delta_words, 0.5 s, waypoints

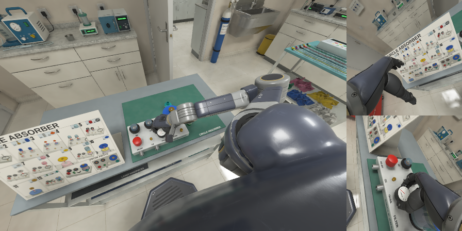R -61 546 286, 0 100 0, -92 0 39, 42, tips 15 19 124, 24 75 125, 6 75 125, -10 43 56, -22 42 51. L -464 319 -12, 0 100 0, 50 0 -86, 96, tips 15 12 123, 21 -106 124, 4 -106 125, -13 -107 122, -28 -104 102. Base. Head -30 54. Camera 628, 0 81 59, 100 0 0

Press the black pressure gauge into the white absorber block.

R right 1 down 14 close 16t504540486i498479495m499479493r500500500l500500500 L right 0 B500500500
